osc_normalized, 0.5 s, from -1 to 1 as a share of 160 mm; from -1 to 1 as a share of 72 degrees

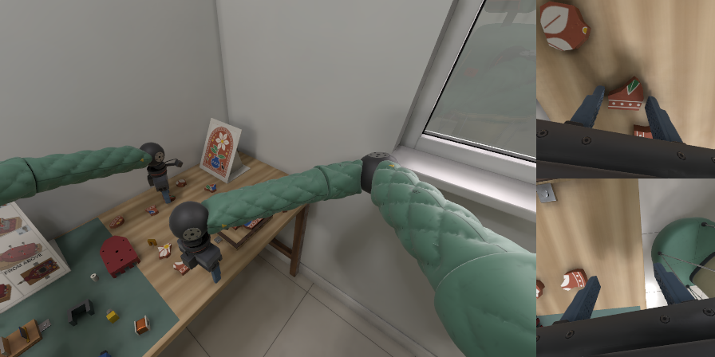R 516 103 834, 0 0 -100, -69 -72 0, 75. L 924 294 782, 0 0 -100, -96 -26 0, 58. Base. Camera 151 -12 1427, 78 -14 -61, -17 -99 0

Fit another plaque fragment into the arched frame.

[0.000, 0.000, 0.000, 0.000, 0.000, 0.000, -0.37, 0.000, 0.003, -0.011, 0.000, 0.000, 0.000, 0.67, 0.000, 0.000, 0.000]
